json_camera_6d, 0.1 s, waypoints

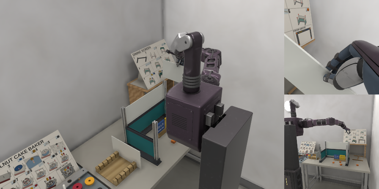R 250 -206 1682, -11 73 67, 49 -55 68, 0, tips 12 33 104, 18 45 105, 3 43 105, -11 41 103, -23 40 91. Base. Camera 1157, -7 -87 -50
{"arm": {"position": [0.250, -0.206, 1.682], "rotation": [-0.863, -0.410, 0.296, 0.493, -0.548, 0.676], "gripper": 0.000, "thumb": [0.012, 0.033, 0.104], "index": [0.018, 0.045, 0.105], "middle": [0.003, 0.043, 0.105], "ring": [-0.011, 0.041, 0.103], "little": [-0.023, 0.040, 0.091]}, "base": [0.000, 0.000, 0.000]}

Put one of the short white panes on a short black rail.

{"arm": {"position": [0.254, -0.194, 1.681], "rotation": [-0.837, -0.432, 0.336, 0.535, -0.518, 0.667], "gripper": 0.000, "thumb": [0.012, 0.059, 0.091], "index": [0.016, 0.028, 0.096], "middle": [0.004, 0.039, 0.102], "ring": [-0.011, 0.039, 0.102], "little": [-0.022, 0.039, 0.091]}, "base": [0.000, 0.000, 0.000]}
